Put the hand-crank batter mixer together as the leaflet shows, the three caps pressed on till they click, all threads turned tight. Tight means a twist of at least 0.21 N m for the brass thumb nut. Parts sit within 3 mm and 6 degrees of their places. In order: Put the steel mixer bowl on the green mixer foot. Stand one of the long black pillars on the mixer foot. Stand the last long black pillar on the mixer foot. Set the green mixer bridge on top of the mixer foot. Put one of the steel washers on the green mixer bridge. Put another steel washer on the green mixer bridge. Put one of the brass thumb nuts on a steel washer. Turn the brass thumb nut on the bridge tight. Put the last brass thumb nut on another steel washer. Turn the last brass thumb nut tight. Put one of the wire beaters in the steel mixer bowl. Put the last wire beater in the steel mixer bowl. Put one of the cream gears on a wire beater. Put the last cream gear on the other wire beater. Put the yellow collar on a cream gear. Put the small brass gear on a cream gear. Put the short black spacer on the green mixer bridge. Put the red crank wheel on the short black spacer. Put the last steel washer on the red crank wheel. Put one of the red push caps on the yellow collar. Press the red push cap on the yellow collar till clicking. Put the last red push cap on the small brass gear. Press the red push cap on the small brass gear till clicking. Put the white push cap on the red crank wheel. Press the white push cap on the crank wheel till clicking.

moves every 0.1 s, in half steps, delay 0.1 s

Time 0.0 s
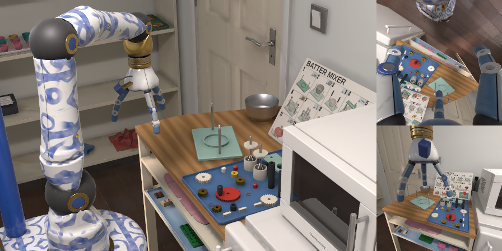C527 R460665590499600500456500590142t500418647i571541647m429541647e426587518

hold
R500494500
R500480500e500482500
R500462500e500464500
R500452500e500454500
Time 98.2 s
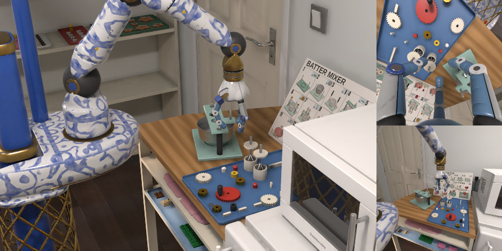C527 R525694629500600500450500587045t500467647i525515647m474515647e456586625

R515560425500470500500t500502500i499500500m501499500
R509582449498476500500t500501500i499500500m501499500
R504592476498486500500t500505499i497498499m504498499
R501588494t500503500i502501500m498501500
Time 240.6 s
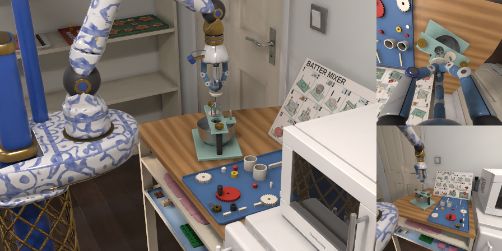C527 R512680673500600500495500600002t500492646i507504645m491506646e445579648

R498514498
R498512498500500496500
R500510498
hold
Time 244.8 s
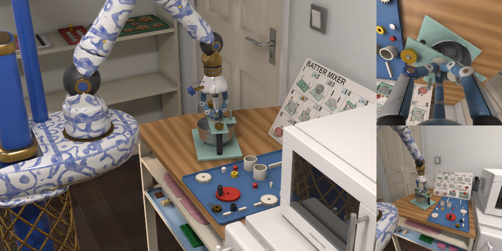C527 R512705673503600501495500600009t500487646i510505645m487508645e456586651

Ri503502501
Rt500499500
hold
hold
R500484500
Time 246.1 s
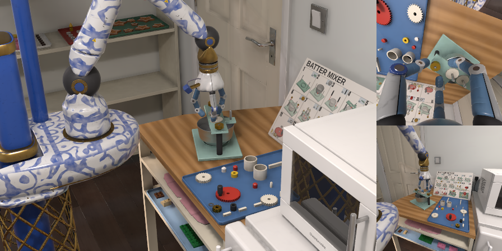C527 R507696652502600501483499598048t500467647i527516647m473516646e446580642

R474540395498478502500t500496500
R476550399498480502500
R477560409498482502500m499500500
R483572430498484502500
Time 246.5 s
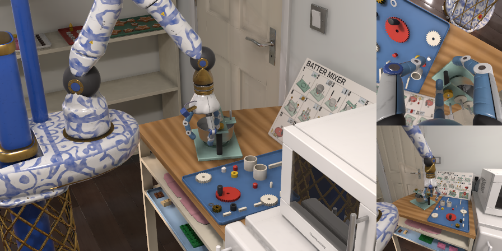C527 R502706631501600501468500595062t500461647i534519647m467520646e448581634

R488578455498488500500e552534477
R494572477e553534487
R499560494498498500500e545530494
R500540500e530522497
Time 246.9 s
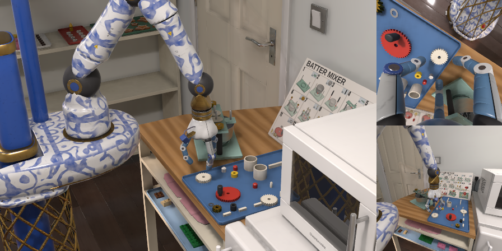C527 R500721622500600500461500592062t500461647i534519647m466519646e458587628

R500524502e518514500
R500510500e508506501
Re502502502
R500500500
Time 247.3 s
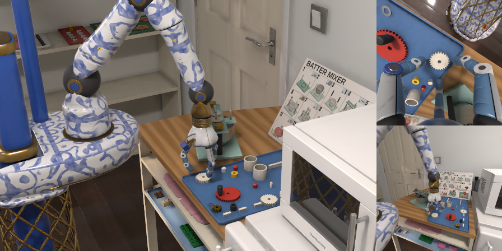C527 R500726622500600500461500592062t500461647i534519647m466519646e463591627

hold
hold
R498508498
R498516498
R500522496
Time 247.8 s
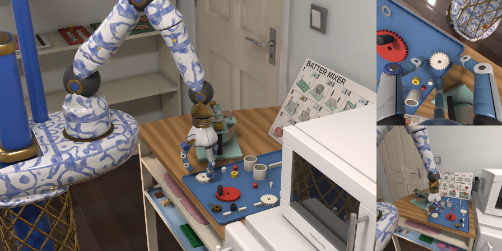C527 R500726622500600500461500592062t500461647i534519647m466519646e463591627

R500524498
R500522498
R500520500
R500514500
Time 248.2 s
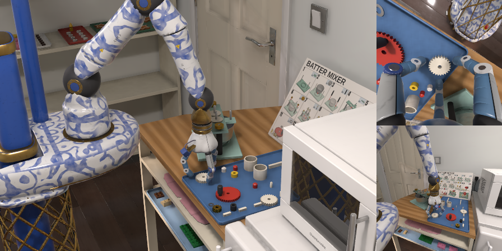C527 R500731622500600500461500592062t500461647i534519647m466519646e467594626

R500510500
R500504500
hold
hold
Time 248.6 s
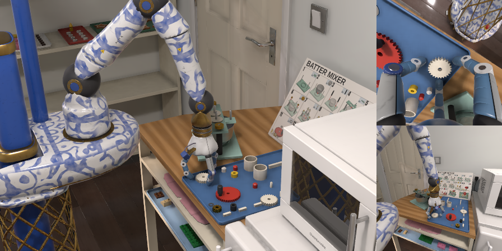C527 R500733622500600500461500592062t500461647i534519646m466519646e468596626

Rt500505500i496498500m504498500
hold
Rt500505500
R500502500500500500500t500505500i496498500m504498500
Rt500505500i496498500
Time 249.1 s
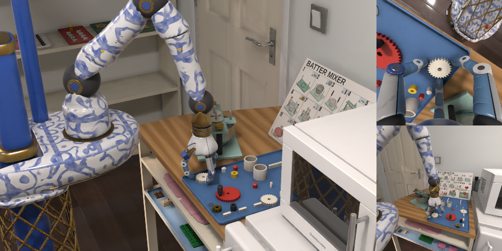C527 R500733622500600500461500592055t500466647i532518646m469518646e468596626

Rt500505500i496498500m504498500
Rt500505500i496498500
Rt500505500i496498500m503498500
Rt500505500i496498500m503498500
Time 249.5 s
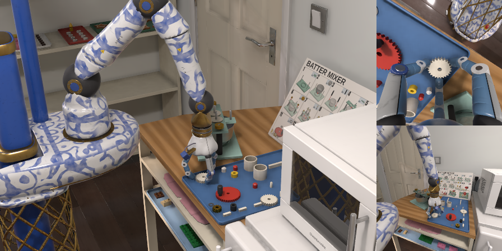C527 R500733622500600500461500592046t500472647i528516646m472516646e468596626

Rt500505500i496498500m503498500
Rt500501500i499499500m501499500
Rt500504498i495496498m505497498
Rt500507497i491494497m509494497
Rt500509496i489493496m511494496
Rt500508497
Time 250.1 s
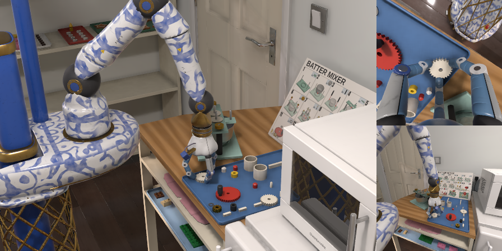C527 R500733622500600500461500592040t500476646i526515646m474515646e468596626

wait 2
R500488500
R500472500
R500452500
R500438500
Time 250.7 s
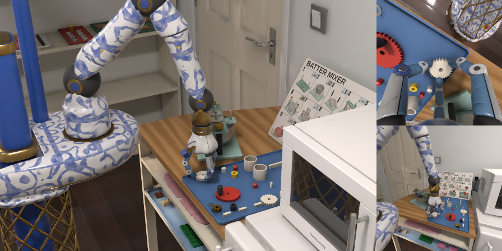C527 R500730622500600500461500592040t500476646i525515646m474515646e466594626

R503420508500508500500
R508408523500516500500
R514412548500524500500
R519424570500530500500
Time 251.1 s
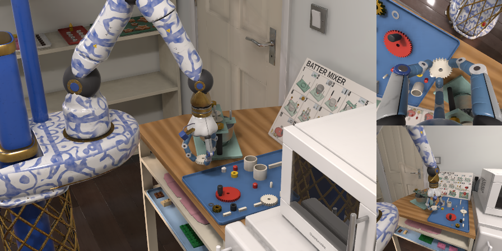C527 R501715624501600500466501594040t500476646i525515646m474515646e455585629

R524440585502536502500
R526452589502538500500
R526462589502538500500
R526468589500538500500
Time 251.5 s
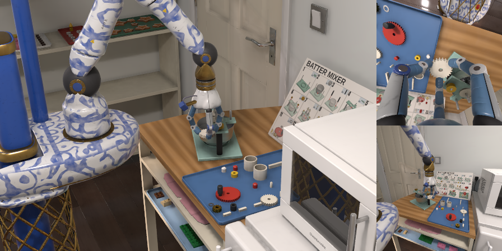C527 R505701640500600500490500599040t500476646i525515646m474515646e448580638

R525472591500538500500
R527474593502538500500
R527474595502538500500
R529474597502536498500
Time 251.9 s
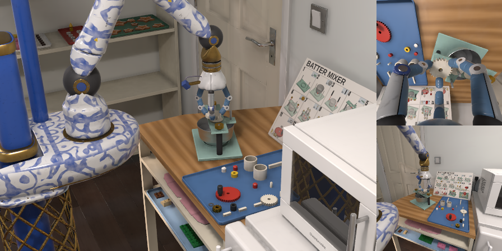C527 R510695659500600499517501598040t500476646i525515646m474515646e448581646

R527476595500532498500
R524480587500526498500
R518498568502520500500
R514512548502514500500
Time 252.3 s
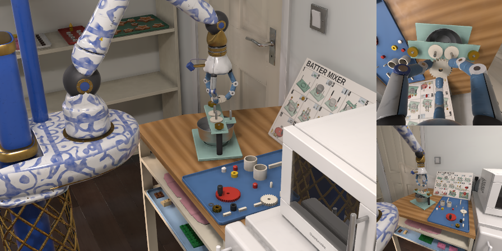C527 R515690678500600499540501592040t500476646i525515646m474515646e451584654

R508520525
R503518508
R500510500
hold
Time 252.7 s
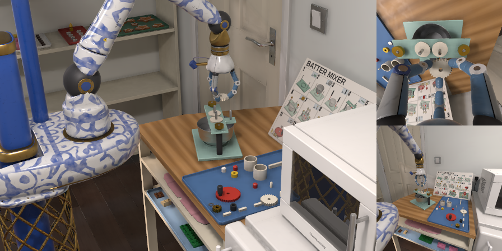C527 R517693685499600499545501589040t500476646i525515646m474515646e455586657

hold
Ri489495496m509493497
hold
hold
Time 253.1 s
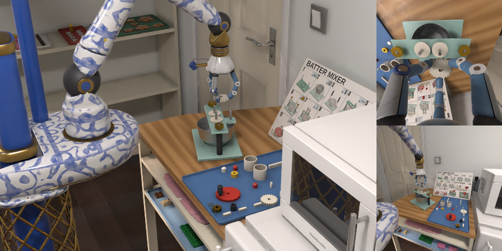C527 R517694685500600500545500589040t500476646i525515646m474515646e455586657

R492504499
R484508498
R478510498i491494496m511495496
R478510498
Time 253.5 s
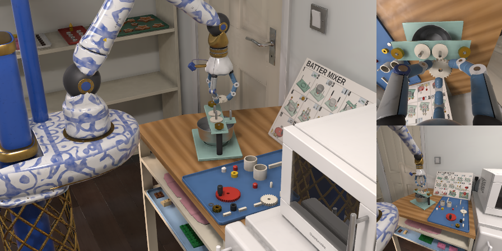C527 R515695685500600500545500589040t500476646i524516646m473514646e454586657

R480510498
R486510499
R492508499
R496506498
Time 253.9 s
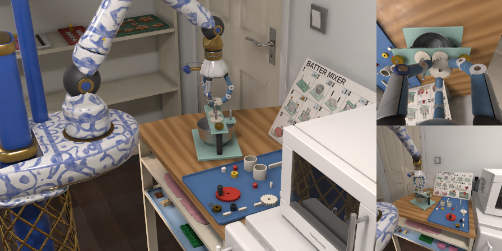C527 R511697684500600500545500589039t500476646i525515646m474515646e453585657

R498506498
R498506500
R500506500
R500506500
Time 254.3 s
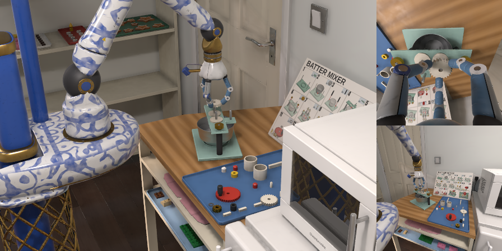C527 R511698684500600500545500589039t500476646i525515646m474515646e453585657

R500506500i491493497
R500506500
hold
hold
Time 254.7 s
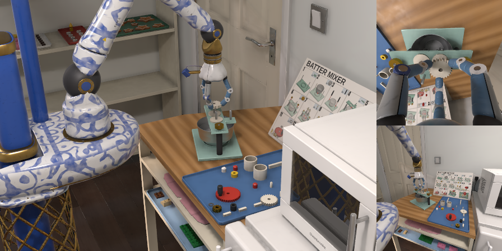C527 R511700684500600500545500589040t500476646i525515646m474515646e454586658

hold
R500506500
R500516500
R500524500
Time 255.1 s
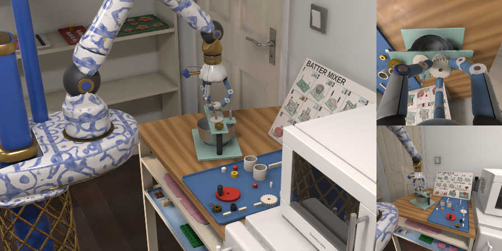C527 R511701684500600500545500589040t500476646i526514646m474515646e454586658

R500526500
R498522500
R500514500
Ri489495497
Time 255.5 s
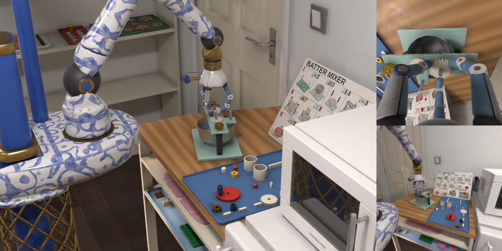C527 R511705684500600500545500589040t500476646i526514646m474515646e457588659

hold
hold
Rt500504499i495497499m505497499
Rt500499500i500499500m501500500
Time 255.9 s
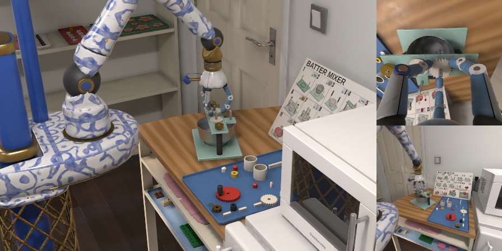C527 R511706684500600500545500589040t500476646i525515646m474515646e457588659

Ri501500500m499501500
Rt500498500i502501500m499501500
Rt500498500m498501500
Rt500497500i502501500m498501500
Rt500489500i507504500m493504500
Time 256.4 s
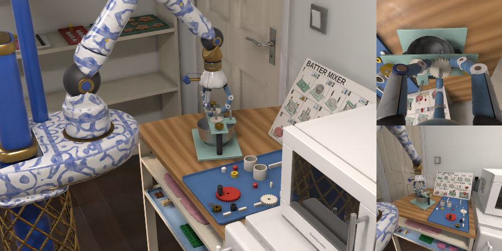C527 R511706684500600500545500589045t500473647i528516647m472516646e457588659

hold
Rt500492500i504502500m496502500
hold
hold
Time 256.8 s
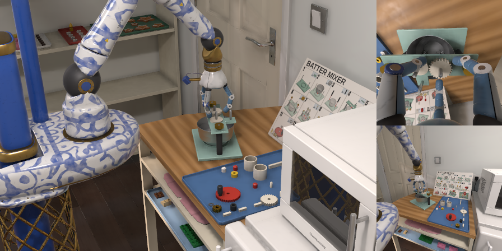C527 R511706684500600500545500589061t500462647i533519647m466520646e457588659

hold
R500486500
R500468498
R500448496
R505438488t500497500i502502500m498501500
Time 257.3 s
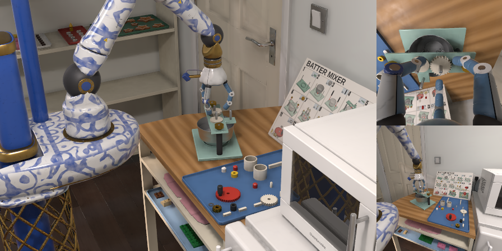C527 R511702684500600500545500589061t500462647i533519647m466520646e455587658

R516442457500502500500t500496500i503502500m497501500
R527460424
R535486403
R538510399500502500500
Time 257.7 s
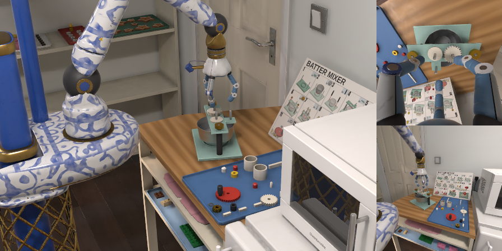C527 R515691673500600500546500589067t500458647i536521647m464520646e451583653

R538526399
R538532399498502500500e536518477
R536534397498502500500
R536534399
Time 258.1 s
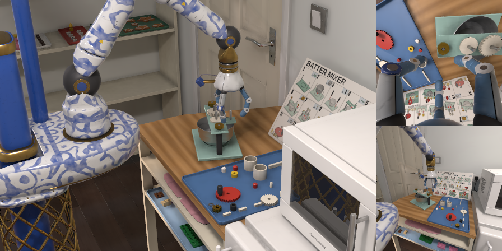C527 R523697652500600500547500588068t500458647i536521647m464521646e457586646

R536536399500504500500
R538534401
R538534401
R536534399498502498500
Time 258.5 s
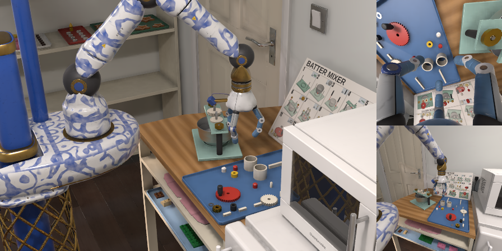C527 R531704632499600501549500587068t500458647i536521647m464521646e466592639

R536536399
R536536401498504500500
R538536401
R538536401
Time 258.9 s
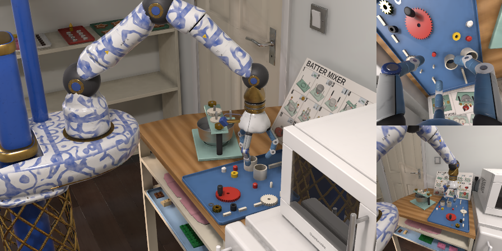C527 R539712611499600500551500586068t500458647i536521647m464521646e474601628

R533536409
R528536420498502498500
R521540444
R513540465
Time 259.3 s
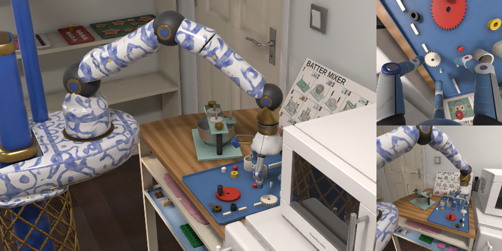C527 R546719593499600500551500586068t500458647i536521647m464521646e481613618

R507534485
R502522496
R500510500
hold
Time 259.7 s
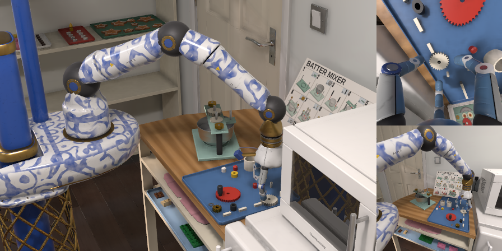C527 R547726589500600500551500586068t500458647i536521647m464521646e483619615

hold
hold
R500500502
hold
hold
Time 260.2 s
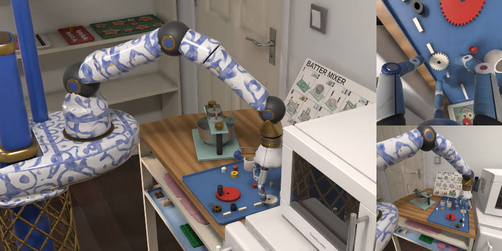C527 R547726590500600500551500586068t500458647i536521647m464521646e483619615

hold
R500506500t500501500i498499500m502500500
R502516500t500505499i494496499m506497499
R502522502t500501500i499499500m501500500
R502524502t500505499i495497499m505497499
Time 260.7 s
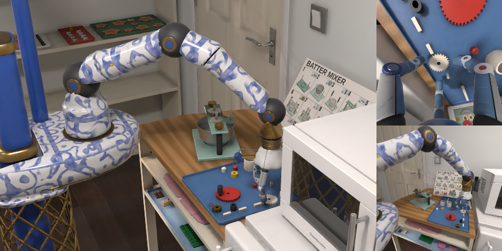C527 R547728590500600500551500586061t500461646i533519646m467519646e484620615

R500522502t500500501i502501501m499501501
R500520500
R500514500m498501501
R500510500t500499500i501501500
